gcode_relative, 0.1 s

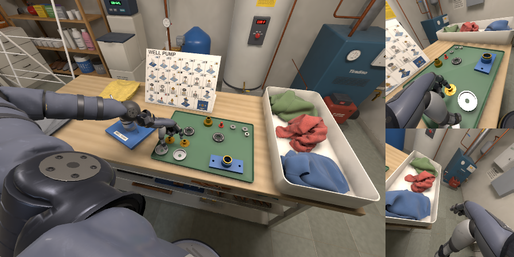R 517 -325 274, 0 0 -100, 100 0 0, 96, tips 15 -12 123, 21 106 124, 4 106 125, -13 107 122, -28 104 102. L 395 353 65, -8 -36 -93, -98 21 0, 46, tips 15 -5 125, 15 -88 126, 6 -44 74, -10 -40 66, -22 -39 60. Base. Head 36 47. Camera 115 47 584, 55 40 -73, 59 -81 0

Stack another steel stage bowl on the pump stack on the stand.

T2 G91 G1 X0.4 Y-0.9 Z-0.5 A-0.1 B0.0 C-0.2 S45.8
